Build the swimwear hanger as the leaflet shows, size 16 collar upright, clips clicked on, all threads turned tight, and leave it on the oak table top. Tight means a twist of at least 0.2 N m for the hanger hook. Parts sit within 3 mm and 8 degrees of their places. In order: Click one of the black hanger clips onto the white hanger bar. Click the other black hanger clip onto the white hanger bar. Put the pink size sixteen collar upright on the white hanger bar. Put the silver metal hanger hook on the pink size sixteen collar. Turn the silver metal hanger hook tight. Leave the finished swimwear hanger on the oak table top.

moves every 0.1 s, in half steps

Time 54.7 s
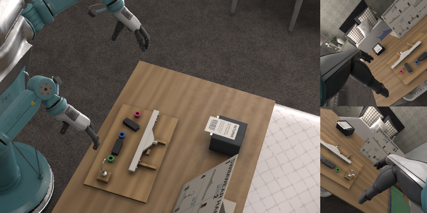C548 R461834507500600500593500464096t515488623i521606624m504606625e391813466 L495817603500600500407500536096t515512623i521394624m504394625e460802676

hold
R498492500e507506503 L498492500e507508495
R496476501e514512508 L496476501e514510485
R496460503500500498500e517508513 L496460501500500498500e516506477
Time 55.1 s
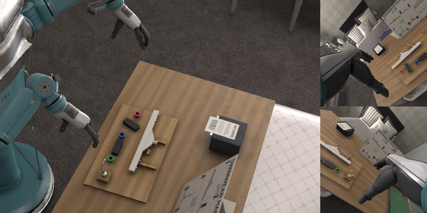C548 R460831508500600500593500464096t515488623i521606624m504606625e392814467 L494814603500600500407500536096t515512623i521394624m504394625e461803675

R498450500e518500519 L496450501e515498471
R500450500e518494521 L500450500e510494468
R502462500e514494520 L504462499e507494472
R504474499e510498519 L504474499e506496477
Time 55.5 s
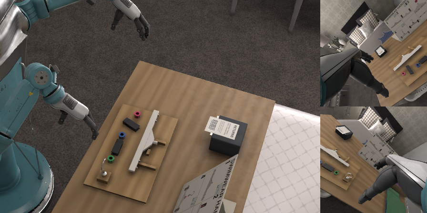C548 R460821508501600500593499464096t515488623i521606624m504606625e396813471 L494804603501600499407501536096t515512623i521394624m504394625e464802669

R504488499500500502500e510508519 L504488499500500502500e506506479
Re508514513 Le509512482
hold
hold
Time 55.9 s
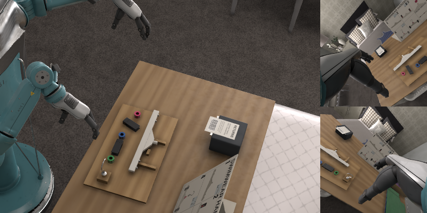C548 R461821507500600500593500464096t515488623i521606624m504606625e397815473 L495804603500600500407500536096t515512623i521394624m504394625e465804666

hold
hold
R500500500 B502500501
B511497503
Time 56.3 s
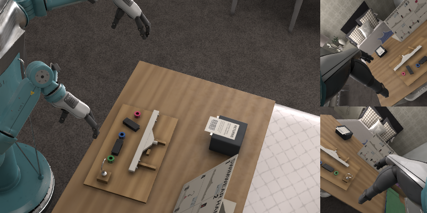C548 R461820508500600500593500464096t515488623i521606624m504606625e398815473 L495803603500600500407500536096t515512623i521394624m504394625e465804666

B524493507
B538490512
B549488515
B553487517
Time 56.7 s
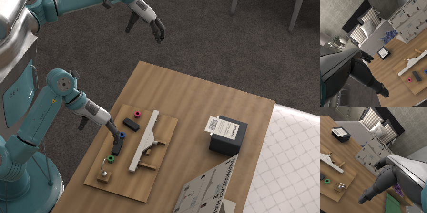C548 R480821501500600500595500468096t515488623i521606624m504606625e414815466 L510803598500600499405500532096t515512623i521394624m504394625e476804660

B552487516
B545488514
B534491511
B520495507
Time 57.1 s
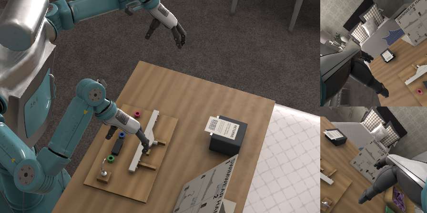C548 R500821495500600500596501472096t515488623i521606624m504606625e437815457 L526804593500600500404500528096t515512623i521394624m504394625e490804654

hold
hold
hold
hold
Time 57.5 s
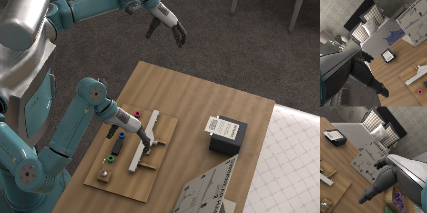C548 R499820496500600500596500472096t515488623i521606624m504606625e439815456 L525803594500600500404500528096t515512623i521394624m504394625e491804653

hold
hold
hold
R500500500
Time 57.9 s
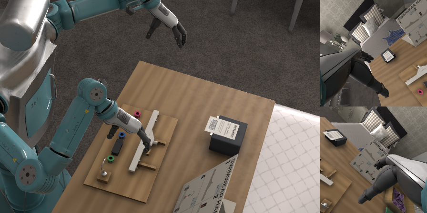C548 R499820496500600500596500472096t515488623i521606624m504606625e439815456 L525803594500600500404500528096t515512623i521394624m504394625e491804653

Li499500500m500513500
Li497500500m500539491
Li495500500m501556468
Li495500500m502545454
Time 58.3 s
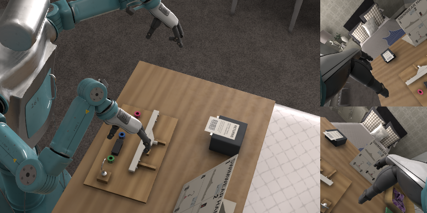C548 R500820496500600500596500472096t515488623i521606624m504606625e439815456 L525803593500600500404500528077t515512623i517395624m505445604e491804653

Lm502521461
Lm501505480
hold
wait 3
Rm500499500
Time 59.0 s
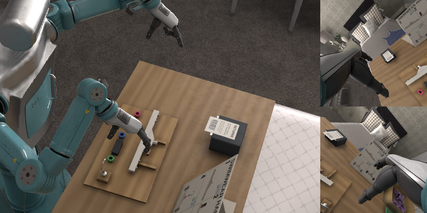C548 R500820496500600500596500472096t515488623i521606624m504606625e439815456 L525803593500600500404500528072t515512623i515395624m506456575e491804653

Ri498500500m500488501
Ri496500500m500457488
Ri495500500m501442464
Rm502458455
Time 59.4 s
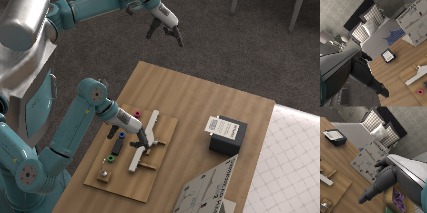C548 R500820496500600500596500472076t515488623i517605624m505552601e439815456 L525803593500600500404500528072t515512623i515395624m506456575e491804653

Ri498500500m502482466
Rm501496486
Rm500498493
hold
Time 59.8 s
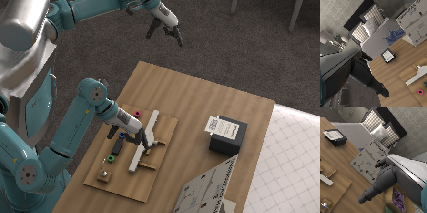C548 R500820496500600500596500472072t515488623i516605624m506544576e439815456 L525803593500600500404500528072t515512623i515395624m506456575e491804653

Rm500500497
hold
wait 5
R499504506500492500500t500503501i500497501e493496493 L499512494498500500500t500497501i500509502e497502508
R497512512500480500500t500509502i500492502e482492486 L499530486494500503500t500492502i500514502e494504521
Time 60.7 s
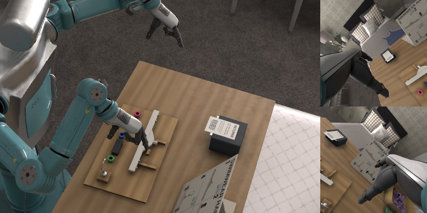C548 R500821496500600500596500472072t515488623i516605624m506544575e439815456 L525804593500600499404500528071t515512623i515395624m506456575e491804654

R496522522500460500500t500511501i500489501e473492477 L497556474486500503500t500489501i500514501e487514531
R494532535500444500500t500512500i500487500e474506479 L496580464481500506500t500488501i500505500e491536531
R492540543500432500500t500510500i500489500 L495600456479500506500e496558522
R493544545502426500500t500511500i500488500 L495608452477500506500t500494501i501508501m500500498e496568519
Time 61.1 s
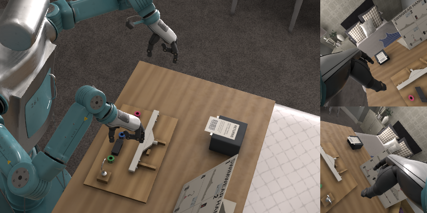C548 R498826501500600499600500504051t515501625i516591625m506544575e434816452 L524817587497599489404500528051t515499625i515409626m506456575e489811659

R493546545502424500500t500512500i500487500 L495612452477500506500t500501500i500502500m500500499e493576515
R493546547502422500500t500511500i500490500 L495612454477500506500t500500499i500501500e491580509
R493548549502422500500t500509500 L495614456477500506500t500488500i500510500m500500498e487578507
R493550547502424500500t500502500 L495616456479500506500t500502499i500499499m500500501e483572508
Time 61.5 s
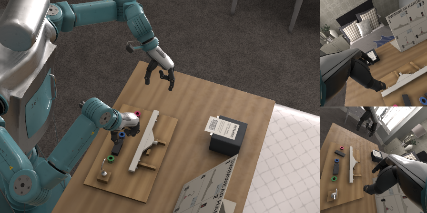C548 R497837513500600500578500562029t515516625i516576625m506544575e434824453 L523843575492595471404500528044t515495625i515415626m506456573e487827662

R493550547500424500500t500502500 L496614458479500506500t500499500i500499500m500500501e481568506
R491550547500424500500i500497500m500500499 L494614458479500506500t500504499i500493499e480566502
R493552547500422500500t500506499i500492499m500500498 L496610462480500504500
R493552547500422500500t500501500i499500500m500499500 L497598466484500504500i500498500
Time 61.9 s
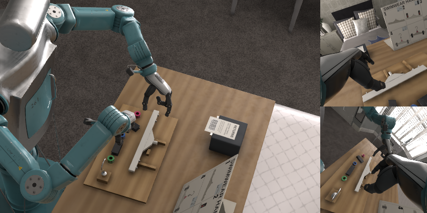C548 R495846521500600500541500591026t515517625i516574626m506544574e440831459 L522864567488591459404500528046t515495624i515412625m506456574e483841662

R493554547500424500500m500500501 L496572476488500503500
R493556547500424500500 L498544484492500501500
R491558547500422500500 L501520494496498500500
R491558547500422500500
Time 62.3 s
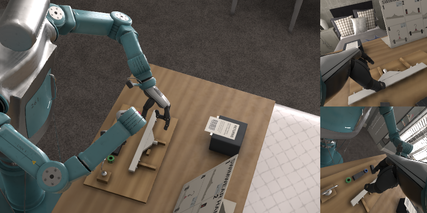C548 R493859532499600500478499598026t515518625i515575626m506544575e448836472 L522878562486587453404500528047t516496624i515411626m506456574e481847661

R493558547500424500500e537502571 L500500500
R493560549500424500500e537478567
R493560549500424498500e537462569
R493560545500424498500e534474581
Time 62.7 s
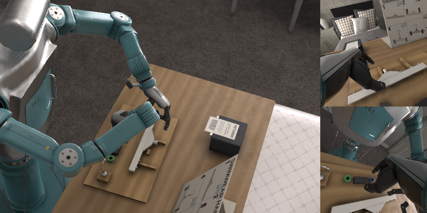C548 R491872543499600500430499571026t515518625i515575626m506544575e456833487 L522878562486587452404500528047t516496624i515411626m506456574e481847661

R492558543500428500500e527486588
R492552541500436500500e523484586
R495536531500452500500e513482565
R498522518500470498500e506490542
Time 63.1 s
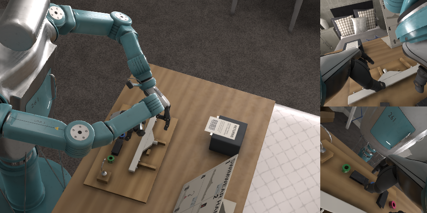C548 R490882551498600499406498533026t515518625i515575626m506544575e461829504 L522878562486587452404500528047t516496624i515411626m506456574e481847661

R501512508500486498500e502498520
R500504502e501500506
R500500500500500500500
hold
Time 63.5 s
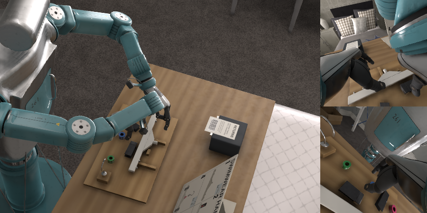C548 R490884552499600499404499527026t515518625i515575626m506544575e461829506 L522878562486587452404500528047t516496624i515411626m506456574e481847661

hold
R509498491506502497500 L497502492
R520496482514502495500 L494504481
R535494466525504491500e498490460 L488512465
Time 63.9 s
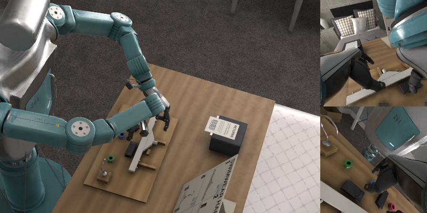C548 R492883550501600504404499528026t515518625i515575626m506544575e461829504 L521878560486587452404500528047t516496624i515411626m506456574e481848659

R544494459531508491500e495488454 L486518457
R542496461527508491500 L488516463
R529502473519504492500 L491512475
R515502488510502495500
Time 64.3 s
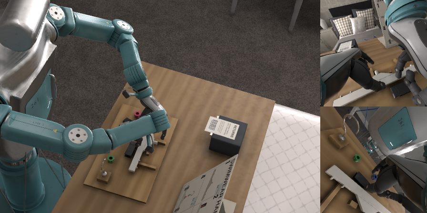C548 R500883543507597522405500532026t515518625i515575626m506544575e460828497 L519881553486587452404500528047t516496624i515411626m506456574e482851653

hold
R500500500 L500500500
hold
hold
L500506502500502500500
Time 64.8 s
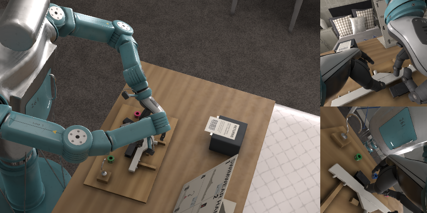C548 R501883543508597523405500532026t515518625i515575626m506544575e460828496 L518881552486587452404500528047t516496624i515411626m506456574e482852653

L500514502
L500524502
L500528502
L500528502
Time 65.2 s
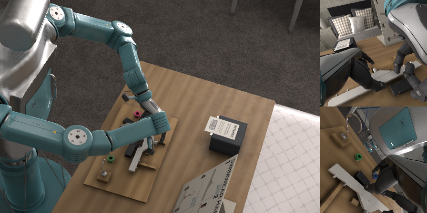C548 R501883543508597523405500532026t515518625i515575626m506544575e460828496 L518886553486587453404500528047t516496624i515411626m506456574e481853653

L500526500
L500520500
L500514500
hold
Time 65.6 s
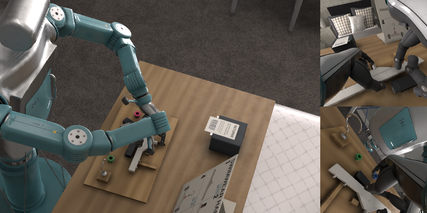C548 R501883543508597523405500532026t515518625i515575626m506544575e460828496 L518890553486587452404500529047t516496624i515411626m506456574e480855653

hold
hold
Lt500494500i500504500
hold
Lt500494500i500504500
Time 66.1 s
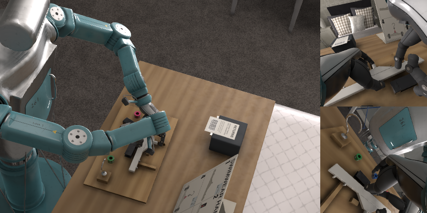C548 R501883543508597523405500532026t515518625i515575626m506544575e460828496 L518890553486587452404500528042t516492624i515414626m506456574e480855653

Lt500495500i500504500
Lt500495500i500504500
Lt500501500i500499500
Lt500495500i500506500m500500499
Lt501487499i501513499m500500497
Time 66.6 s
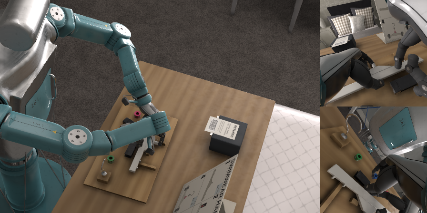C548 R501883543508597523405500532026t515518625i515575626m506544575e460828496 L518890553486587452404500528037t515488624i515417626m506456574e480855653

Lt501481498i501519498
Lm500500497
Lt501481497i501519497m500500497
L502500500m500500497
L502498500m500500497
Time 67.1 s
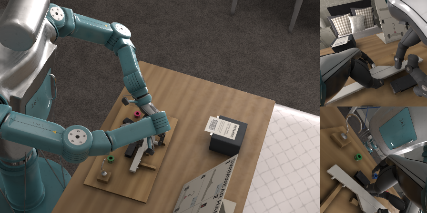C548 R501883543508597523405500532026t515518625i515575626m506544575e460828496 L518890553486587452404500528035t515487624i515418625m506456569e480855653

R500500502 L506492501500500498500m500500497
R500500504 L512486503498500496500
R503500508 L521486504498500496500m500500497
R504500516 L531490505497500494500
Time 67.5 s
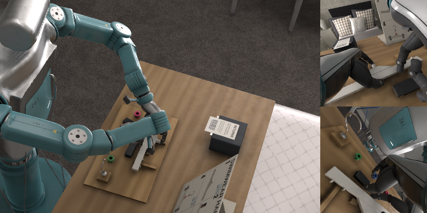C548 R501883544508597523405500532026t515518625i515575626m506544575e460828497 L521888553488587452404502528035t515487624i515418625m506456566e480854653

R504502522 L531492505497500494500e506488503
R507502525 L523496506499498494500m500499498
R506502521502498500500 L512498503
R504502516 L506500501
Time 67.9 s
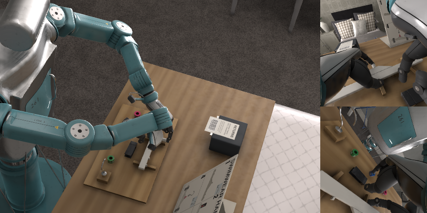C548 R502883549508597524405500532026t515518625i515575626m506544575e461828503 L526887554491587451404506528035t515487624i515418625m506455563e481853654

R501500508500500500500
hold
hold
hold
hold
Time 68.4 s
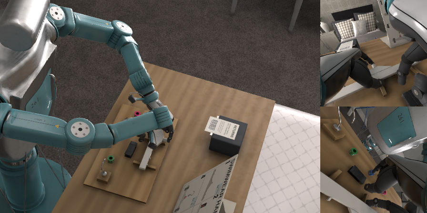C548 R502883550508597524405500532026t515518625i515575626m506544575e461828504 L526887554491587451404506528035t515487624i515418625m506455563e481853654

hold
R500508500
R500514500
R500524502
R500530502
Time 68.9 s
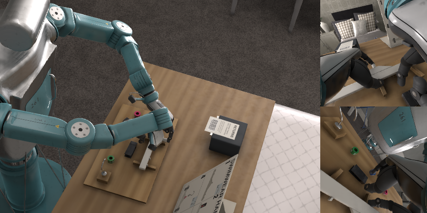C548 R502886550508597524405500532026t515518625i515575626m506544575e461830505 L526887554491587451404506528035t515487624i515418625m506455563e481853654

R500530502498500500500
R500526500
R500520500
R500514500
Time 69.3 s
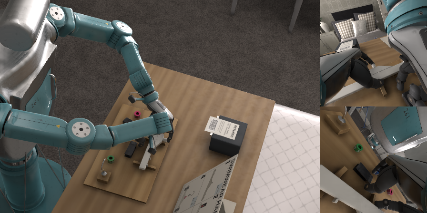C548 R502891550507597523405500532026t515518625i515575626m506544575e461832507 L526887554491587451404506528035t515487624i515418625m506455563e481853654

R500506500
R500502500
hold
Lt500480498
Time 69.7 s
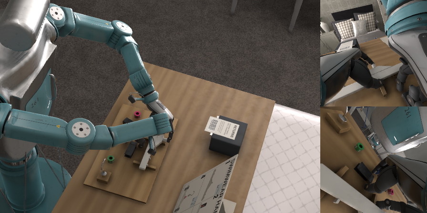C548 R502892550508597523405500532026t515518625i515575626m506544575e461833507 L526887554491587451404506528036t515487624i515418625m506455563e481853654

hold
Rt500506500i500494500
hold
Rt500506500i500494500
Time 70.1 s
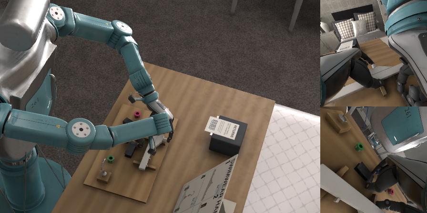C548 R502892550508597523405500532019t515523625i515570626m506544575e461833507 L526887554491587451404506528036t514487625i515419625m506455563e481853654

Rt500505500i500494500
Rt500505500i500494500
Rt500505500i500494500
Rt500506500i500494500
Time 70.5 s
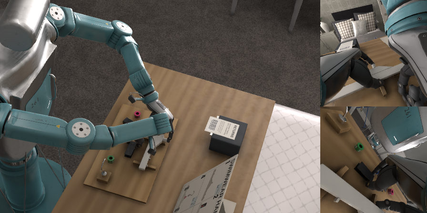C548 R502892550508597523405500532013t515527625i515565626m506544575e461833507 L526887554491587451404506528036t514487625i515419625m506455563e481853654

Rt501505499i501495499m500500499
Rt501511496i502488496m500500497
Rt502518494i503482493
Rt502519494i503482493m500500497
Rt501516495i502486495m500500497
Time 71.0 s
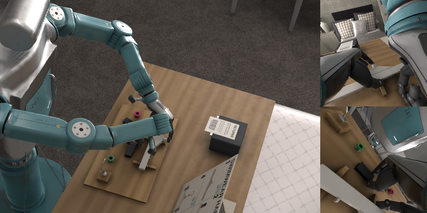C548 R502892550508597523405500532011t515528624i515563625m506544572e461833507 L526887554491587451404506528036t514487625i515419625m506455563e481853654

Rt501510498i501491498m500500497
Rt501508498i501493498m500500497
R500494500m500500497 L500500500498502500500
R500484500m500500497
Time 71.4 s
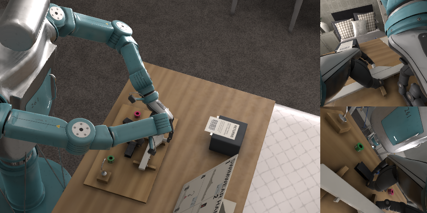C548 R502892550508597523405500532011t515528624i515564625m506544568e461833507 L526887554491587451404506528036t514487625i515419625m506455563e481853654

R500470498i501492498m500500497 L500500500500500500500
R502458496500504500500
R506456483500518500500m500500497e500476458 Lt502480497
R513460471500534500500
